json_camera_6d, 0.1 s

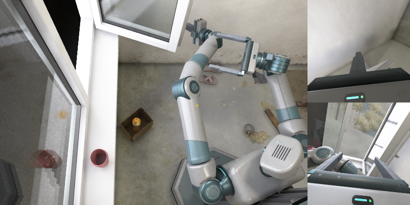R 258 -215 1041, -97 -23 10, 25 -96 13, 128. L 166 -442 1411, -53 -52 66, 4 77 64, 0. Camera 2049, 7 -36 -93
{"right": {"position": [0.258, -0.215, 1.041], "rotation": [-0.062, -0.153, -0.986, 0.245, -0.960, 0.133], "gripper": 0.128}, "left": {"position": [0.166, -0.442, 1.411], "rotation": [0.845, -0.363, 0.391, 0.036, 0.770, 0.637], "gripper": 0.000}}

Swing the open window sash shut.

{"right": {"position": [0.258, -0.215, 1.041], "rotation": [-0.062, -0.152, -0.986, 0.245, -0.960, 0.132], "gripper": 0.128}, "left": {"position": [0.167, -0.441, 1.411], "rotation": [0.845, -0.364, 0.391, 0.037, 0.770, 0.637], "gripper": 0.000}}
